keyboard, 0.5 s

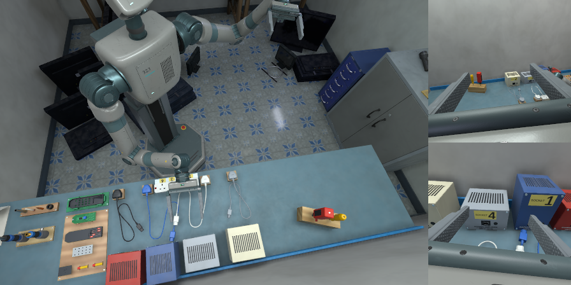R -98 990 76, 13 37 -92, -99 8 -11, 128. L 334 601 809, -3 7 -100, -99 -11 2, 128. Base. Camera 1150, 3 91 42, 100 -3 0

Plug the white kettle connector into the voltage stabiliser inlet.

R> a43 f34 w11 i5 e6 j9
